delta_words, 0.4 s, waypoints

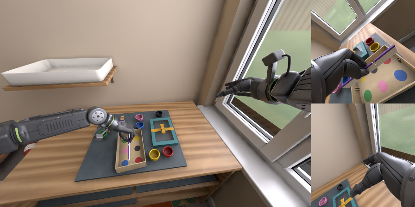R 238 171 321, -57 59 57, 70 0 71, 81, tips 13 -10 103, 18 89 104, 3 90 105, -11 90 102, -24 88 86. L -134 450 318, 4 100 -2, -97 3 -24, 0, tips 13 -33 104, 20 -43 106, 6 -44 105, -8 -36 47, -18 -35 43. Base. Camera 556, 0 58 81, 100 0 0

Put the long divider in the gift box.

R right 0 tipaway 0 L down 18 tipnear 3 ccw 1t502488496i498506498m499506497r500500500l500500500
